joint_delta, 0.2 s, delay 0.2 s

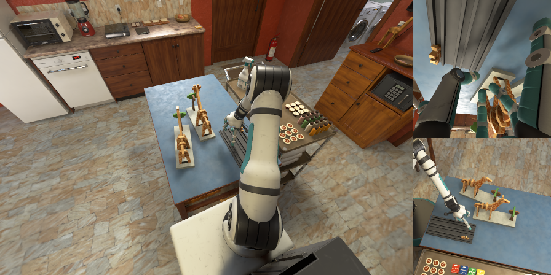R joints 32 47 96 -146 -29 64, 615 -272 132, 32 12 -94, 53 80 28, 28, tips 0 -22 147, 112 -36 129, 13 18 147, -13 18 147, -113 -37 129. Torso joints 839. Base. Camera 12 154 929, 57 -26 -78, -41 -91 0

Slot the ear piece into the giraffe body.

R529534465534544282501t500500500i500500500m500500500r500500500l500500500 B500500500
